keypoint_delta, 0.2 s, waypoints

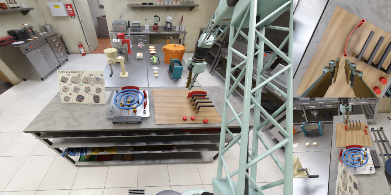R 380 582 799, -1 100 0, 35 0 -94, 20. Camera 726, 0 67 75, 100 0 0

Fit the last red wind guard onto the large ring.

R552502509508500504495500500
